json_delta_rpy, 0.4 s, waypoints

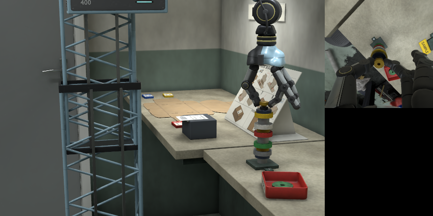R 489 475 216, 0 0 -100, 63 78 0, 21, tips 0 -23 175, 30 96 176, 0 22 177, -30 108 171. Base. Camera 1917 -151 511, -96 20 -20, 20 98 -1

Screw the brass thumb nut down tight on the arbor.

{"arm": {"position": {"x": 2.8, "y": -2.9, "z": 0.7}, "rotation": {"roll": -0.5, "pitch": -0.6, "yaw": -50.3}, "grip": 0.04, "thumb": {"thumb_x": 0.0, "thumb_y": 30.4, "thumb_z": -14.7}, "index": {"index_x": 0.0, "index_y": -0.3, "index_z": 0.2}, "middle": {"middle_x": 0.0, "middle_y": -45.8, "middle_z": -25.9}, "ring": {"ring_x": 0.0, "ring_y": 0.3, "ring_z": -0.9}}, "base": {"forward": -0.1, "left": 0.0, "turn_left": 0.0}}
